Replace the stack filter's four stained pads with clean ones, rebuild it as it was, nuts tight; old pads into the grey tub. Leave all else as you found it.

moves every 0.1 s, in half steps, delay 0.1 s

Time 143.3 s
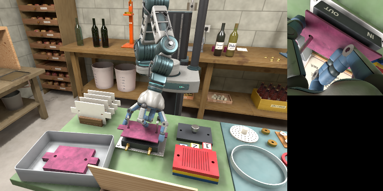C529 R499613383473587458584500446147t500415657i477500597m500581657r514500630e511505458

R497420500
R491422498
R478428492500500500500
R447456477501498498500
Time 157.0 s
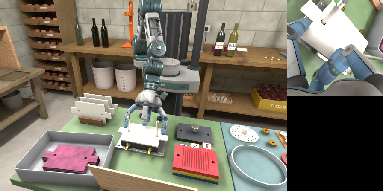C529 R501619391486579440403500523141t500419658i477500597m500579658r514500630e505512475

Rt500509506m500494504
Rt500503503m500495503
R498502499500500500500t500491498m500499502
Rt500476491m500505500
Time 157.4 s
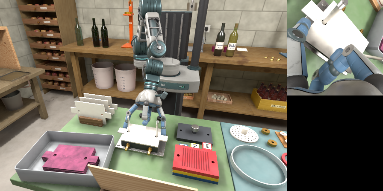C529 R501619391486579440403500523140t500421663i477500597m500580660r514500630e505512475

Rt500470486m500511497
R500500500t500485493m500514495
Rt500503501m500508497
Rt500511505m500503499
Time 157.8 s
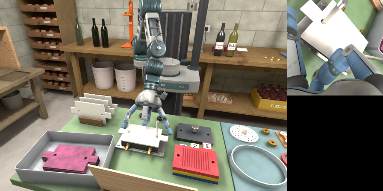C529 R501619391486579440403500523160t500395652i477500597m500591658r514500630e505512475

Rt500510504
hold
R500496500
R500472500
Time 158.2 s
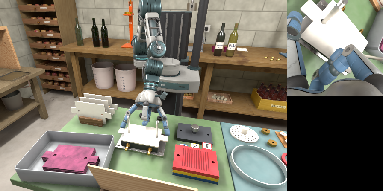C529 R501619391486579440403500523160t500406657i477500597m500592657r514500630e505512475

R500442500
R500412500
R503398497
R524406481504500498500
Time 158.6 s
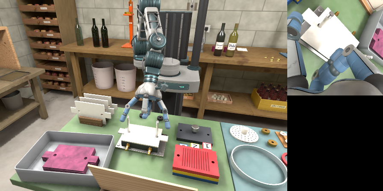C529 R501608391486579440403500523160t500407657i477500597m500592657r514500630e504507481

R548426462510500498500
R569460443515500497500
R583486431518502497500
R590500426518502497500e543536411
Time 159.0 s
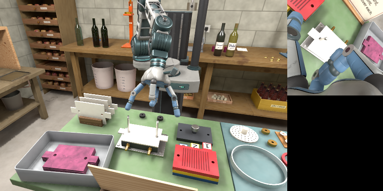C529 R512592382488584447403500523160t500407657i477500597m500592657r514500630e507505476

R590502426517500496500e544538409
R589502431517500496500
R589506428517500496500
R586522431515500497500
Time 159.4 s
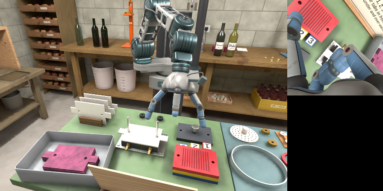C529 R531593367490591459403500523160t500407657i477500597m500592657r514500630e517513455

R574538439513500497500
R549554460508500496500
R524558481
R505536497500500500500
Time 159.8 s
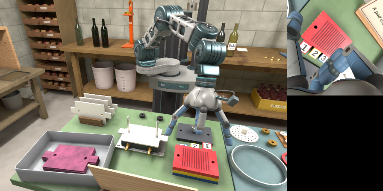C529 R545602356492594467403500524160t500407657i477500597m500592657r514500630e526522441

R500512500
hold
hold
R497534500
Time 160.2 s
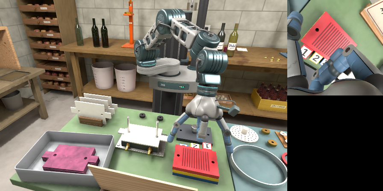C529 R545605356492594467403500524160t500407657i477500597m500592657r514500630e526522441

R498568499498502499500
R498576499
R500558500e502532491
R499530502500500500500e501518496
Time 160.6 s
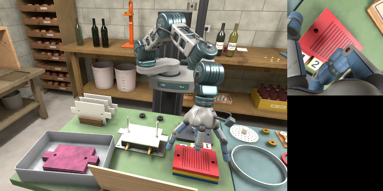C529 R545618355492594467403500525160t500407657i477500597m500592657r514500630e527528438

Re500508497
R500500500
hold
Rt500505500m500499499
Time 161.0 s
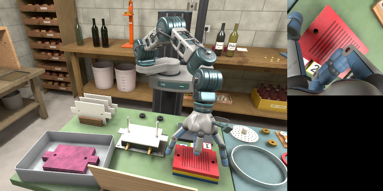C529 R544620355492594467403500525160t500407657i477500597m500592657r514500630e527529438

Rm500498499
Rt500507500m500497500
Rt500509500m500495500
Rt500511500m500494501
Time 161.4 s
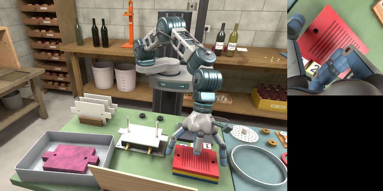C529 R544620355492594467403500525157t500414658i477500597m500590657r514500630e527529438

Rt500510500m500494501
Rm500493501
Rt500504500m500494500
Rt500503500m500494500
